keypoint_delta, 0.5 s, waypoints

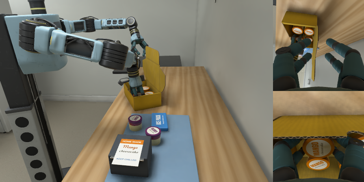R -16 437 955, 12 99 3, -27 0 96, 39, tips 19 -27 131, 19 28 131, -19 29 131, -19 -28 131. L 15 243 1215, 23 83 -51, 91 0 41, 30, tips 19 23 131, 19 -23 132, -19 -23 131, -19 23 131. Base. Camera 474, -2 38 92, 100 6 0

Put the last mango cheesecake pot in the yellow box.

R500502500503501489498501509t500494500i500506500m500506500r500494500 L500500500t500500500i500499500m500500500r500500500 B500500500
